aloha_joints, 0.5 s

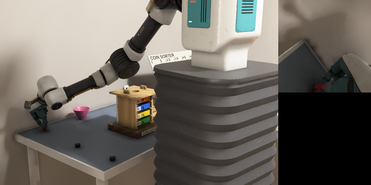R joints 3 40 60 -1 -65 64, 292 -670 26, -29 -9 -95, 31 -95 0, 1, tips 15 33 124, 16 56 126, 6 44 67, -9 40 59, -21 40 54. Torso joints 443. Base. Camera 831 678 516, -60 -76 -24, -78 62 -1
[0.045, 0.694, 1.051, -0.019, -1.135, 1.116, 0.02, 0.015, 0.033, 0.124, 0.016, 0.056, 0.126, 0.006, 0.044, 0.067, -0.009, 0.040, 0.059, -0.021, 0.040, 0.054, 0.443, 0.000, 0.000, 0.000]

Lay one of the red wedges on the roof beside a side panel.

[-0.059, 0.802, 1.338, 0.091, -1.259, 1.060, 0.00, 0.016, 0.041, 0.122, 0.017, 0.048, 0.124, 0.006, 0.044, 0.065, -0.010, 0.041, 0.057, -0.021, 0.042, 0.052, 0.443, 0.000, 0.000, 0.000]
